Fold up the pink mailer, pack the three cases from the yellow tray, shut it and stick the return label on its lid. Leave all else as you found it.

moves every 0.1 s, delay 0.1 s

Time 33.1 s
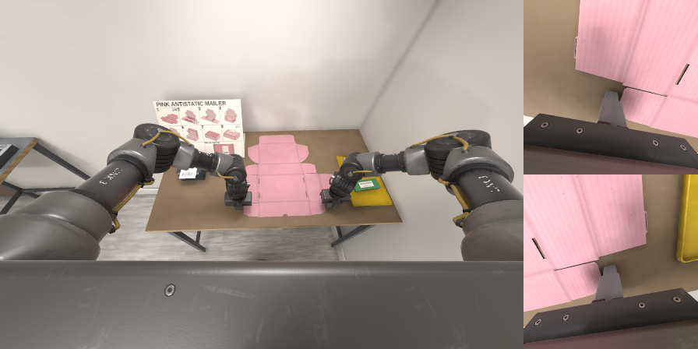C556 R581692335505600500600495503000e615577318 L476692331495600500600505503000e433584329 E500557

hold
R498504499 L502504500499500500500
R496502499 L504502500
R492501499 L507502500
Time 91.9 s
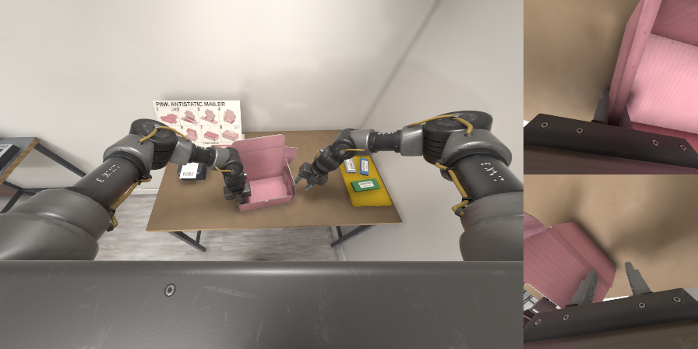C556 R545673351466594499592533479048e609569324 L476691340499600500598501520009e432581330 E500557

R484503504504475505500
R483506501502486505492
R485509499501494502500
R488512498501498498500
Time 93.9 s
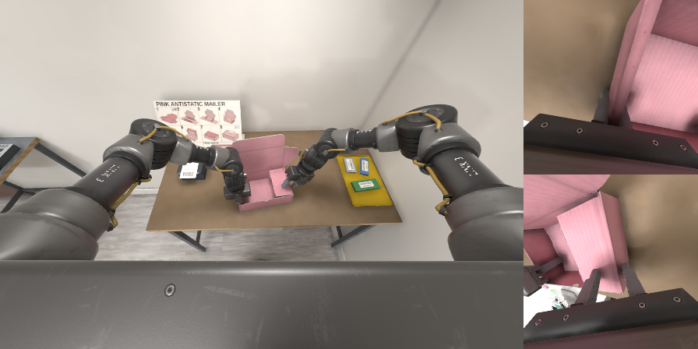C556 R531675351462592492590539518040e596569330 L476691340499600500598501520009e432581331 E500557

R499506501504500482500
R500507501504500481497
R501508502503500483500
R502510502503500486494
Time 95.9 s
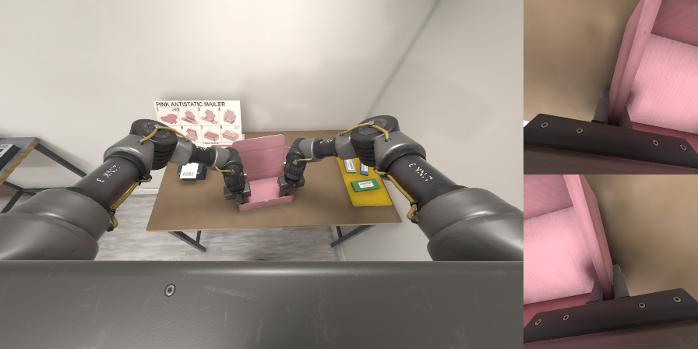C556 R534690352499600500598501520009e574579331 L476692340499600500598501520009e432581331 E500557

R499503501500500499495
hold
hold
R499505501500500500506
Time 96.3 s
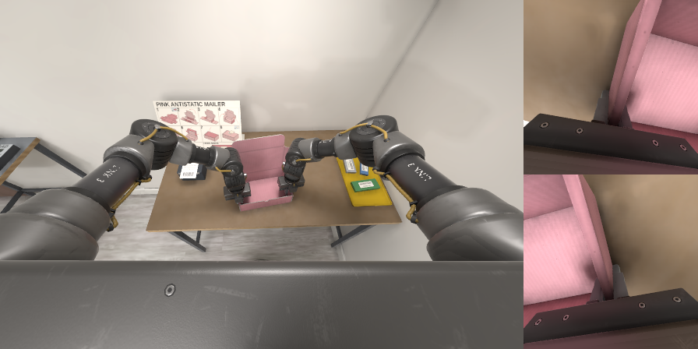C556 R534690352500600500598500520009e574579331 L476692340499600500598501520009e432581331 E500557

R499507501
R499510501
R499511501
hold
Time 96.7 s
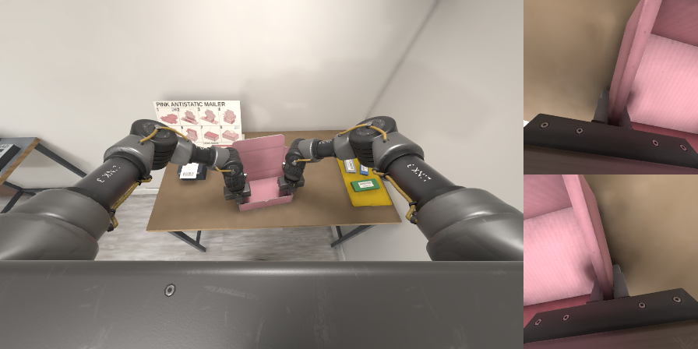C556 R534691352501600500598499520009e573579332 L476692340499600500598501520009e432581331 E500557

hold
hold
R500503500499500500510 L499503500500500500510
R500500500499500500524 L499499500500500499524
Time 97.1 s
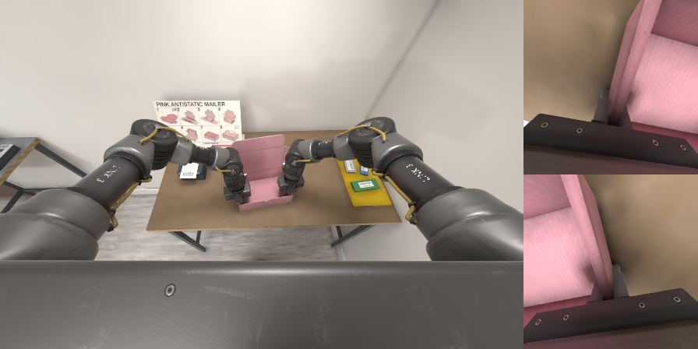C556 R534691352501600501598499520009e573580331 L476692340499600500598501520009e432581331 E500557

R499499500
hold
hold
R501496499 L500495499
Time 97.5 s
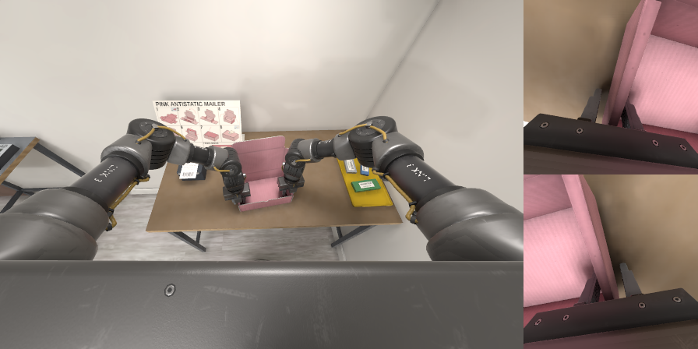C556 R534691351501600500598499520033e573579330 L476691339500600500598500520033e431581330 E500557

R501481500 L500480499
R500463500 L500462500
R500452500 L500453499
R498455498 L502455498e496466509
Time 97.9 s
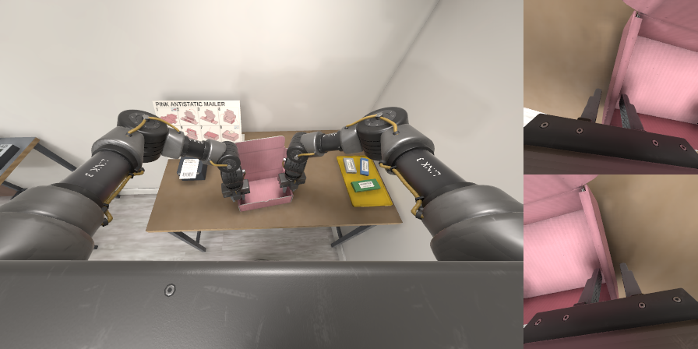C556 R534681351500600500598500520033e576574332 L475681339500600501598500520033e428575331 E500557

R489476496 L511477500e510481506
R481500495 L520500503e522500502
R484511497 L517511503e518511499
R493510500 L507510502
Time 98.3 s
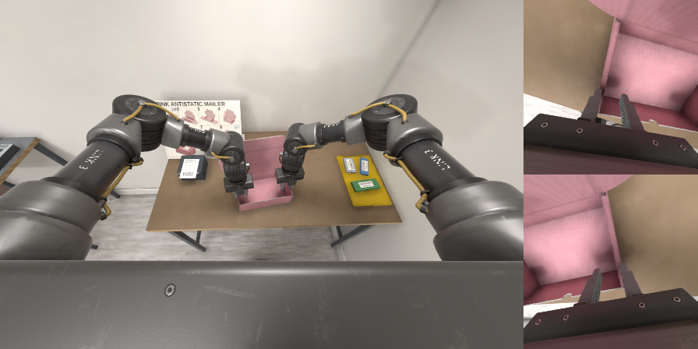C556 R529673350501600500598500520034e576567334 L480673340500600500598500520034e431568334 E500557

R497511500500500501500 L503511502
R497513501 L503513502
hold
L503513502
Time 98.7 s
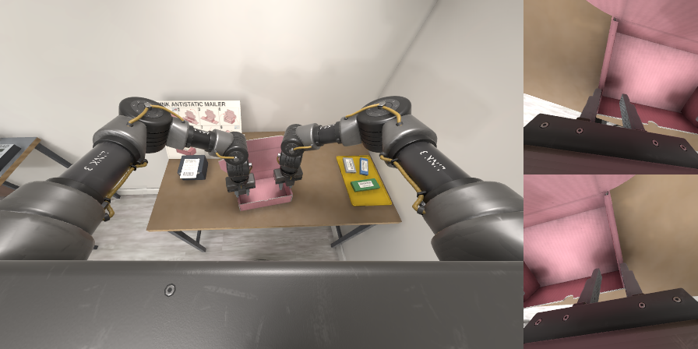C556 R529674351502600501598498519035e574568336 L481674341498600501598502520034e433569336 E500557

hold
hold
hold
R499492500499501503500 L501490503501504496500
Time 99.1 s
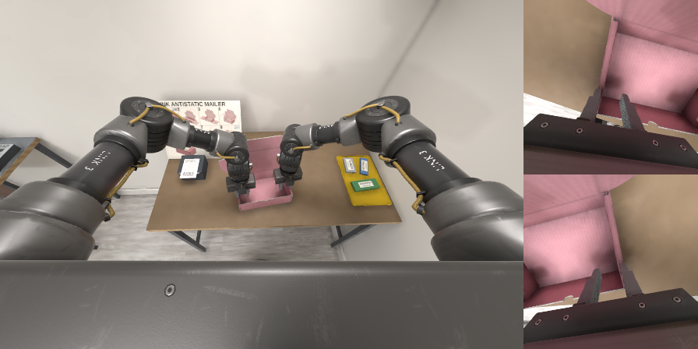C556 R529674351503600501598497519035e573568336 L481674341497600500598503520034e434569336 E500557

R505475499499503503511e517479503 L499469504502509495500
R527470495501512501500 L492456506504517495500
R549478485503522499525 L486457504506525495500
R563491479504528498500 L484463502508529494500
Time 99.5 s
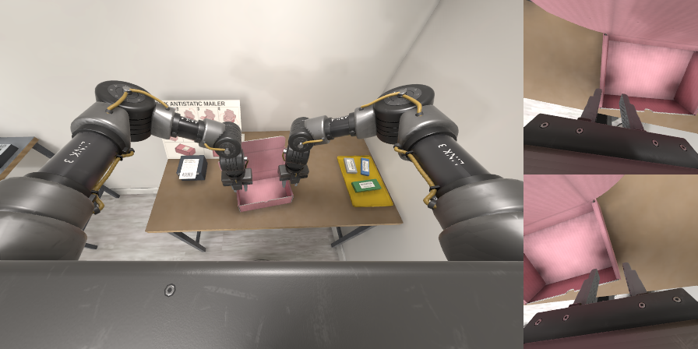C556 R536665347502600501600498508050e581562333 L479662341503600504600497503033e428560334 E500557

R568497481504529498513 L485465504508529494500
R569502485503530498500e557498479 L485468507507529495500
R569502488503531498507 L484468508507529495500
R567501494503531497500 L485468506507529495500e464473488
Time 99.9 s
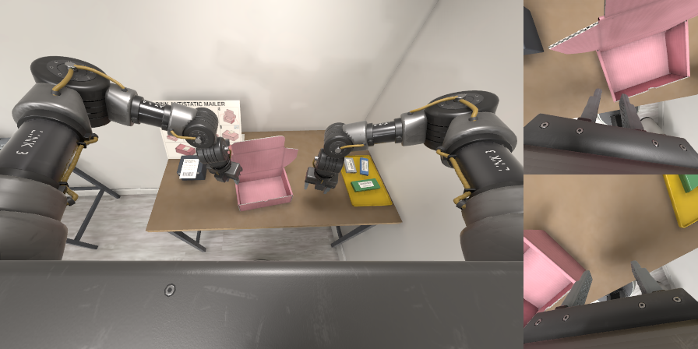C556 R563664341506600505594496466077e605561328 L472647344514598512592492461033e412548333 E500557

R568501499503531497504 L485467504507529495500
R569501508504531497500 L484467504507530495500
R568501516504531497500 L485467504507530494500
R565501525504531497500 L485467505507529494500
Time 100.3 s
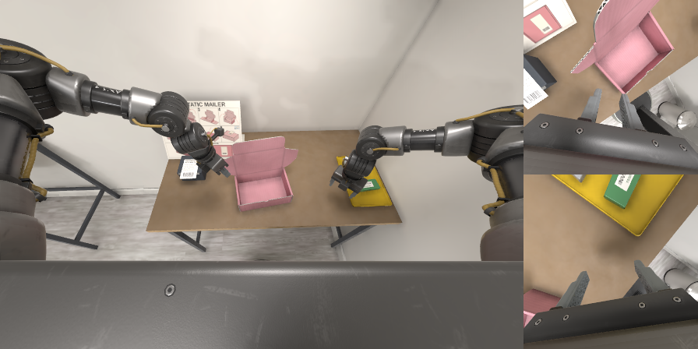C556 R591665342512599506571496429081e624560317 L466634346526596514568492427033e397539328 E500557

R563501530503531497500 L484467506507530494500
R562501532503530497500e506499495 L484469512507530495500
R559503530504528497500e500502500 L486472520507528495500e483485485
R545514524503521497500 L492483535505519497500
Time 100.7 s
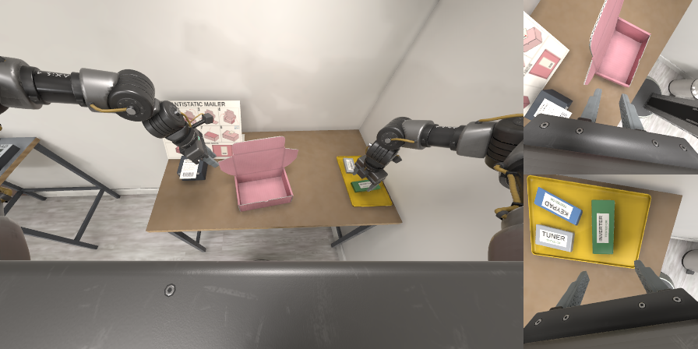C556 R617665354518598504534498406081e631559311 L460621349538592510532497405033e384532319 E500557

R530525516502514498500 L498495545503509498500
R517526510501508499500 L501503535
R509518506501504500500 L500503515500501500500
R503508503501502499500
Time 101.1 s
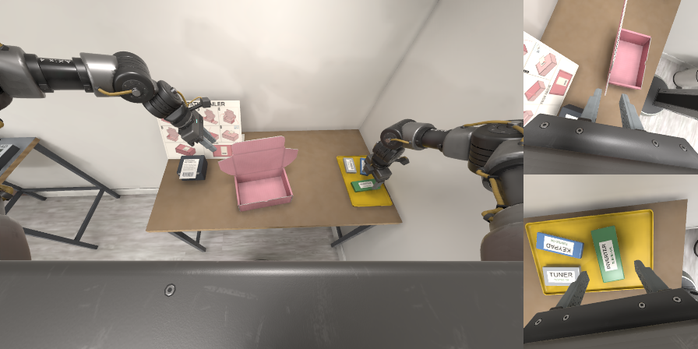C556 R628674359520598502516499401081e627565312 L459618363542591508519499402033e385530319 E500557

R500502499501501499500
R499500499 L499499498
hold
hold
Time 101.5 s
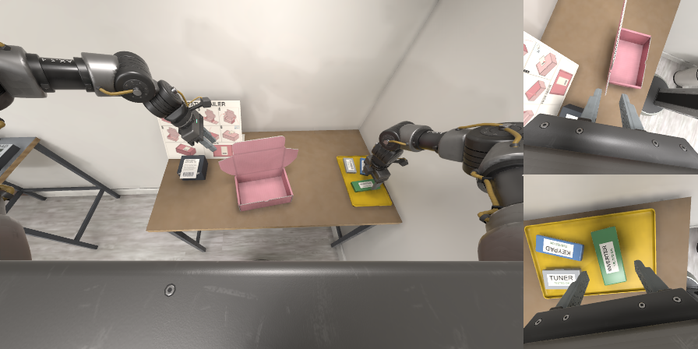C556 R629675360521598503514500401081e626567314 L459618363542591508519500402033e386530320 E500557

hold
hold
hold
hold
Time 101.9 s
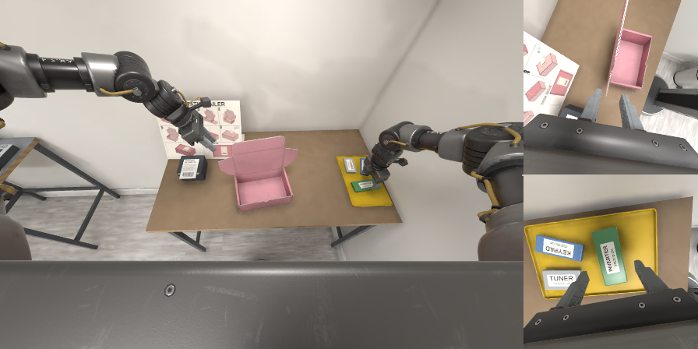C556 R629675360521598503514500401081e626567313 L458618363541591508519500402033e386530320 E500557

R500499499 L500499498
L500499498
R501499499
hold
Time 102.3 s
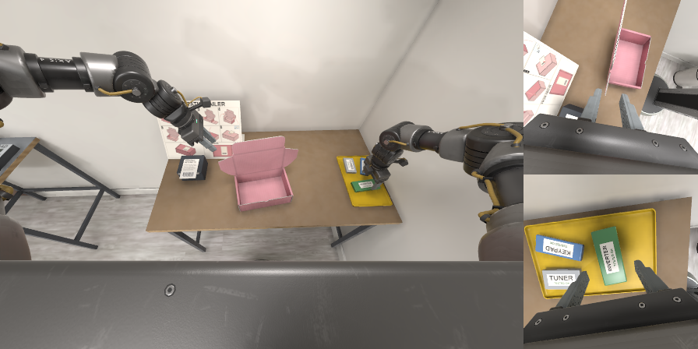C556 R629675360521598503514500401081e626567313 L458618362541591508519500402033e386530320 E500557

R500500499
hold
R500502500500500500503
R500512501
